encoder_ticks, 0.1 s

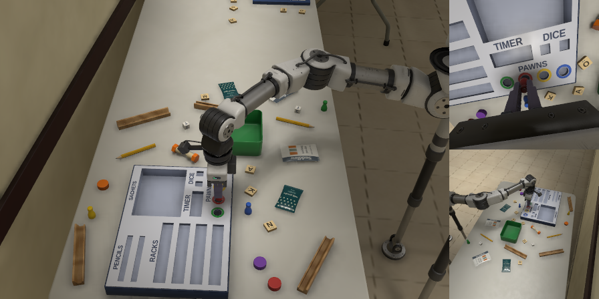R joints 8 100 -93 60 100 -93 52, 841 251 72, -1 0 -100, 1 -100 0, 13. Torso joints 472. Base. Camera 797 1136 1056, 2 -73 -69, -100 -4 1
2137,3184,993,2734,3190,992,2641,13,472,0,0,2048

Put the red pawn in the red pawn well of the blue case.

2139,3181,992,2736,3188,994,2641,0,472,0,0,2048
